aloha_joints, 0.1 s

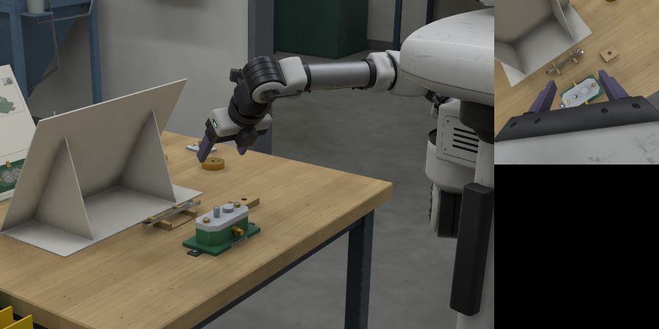R joints 55 107 -78 121 -108 83 80, 768 41 179, 63 -10 -77, -16 -99 -1, 80. Torso joints 596. Base. Camera -402 1027 683, 70 -63 -33, -67 -74 0
[0.956, 1.874, -1.357, 2.113, -1.882, 1.447, 1.397, 0.73, 0.596, 0.000, 0.000, 0.000]

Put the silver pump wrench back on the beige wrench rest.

[0.972, 1.870, -1.349, 2.129, -1.886, 1.432, 1.378, 0.73, 0.596, 0.000, 0.000, 0.000]
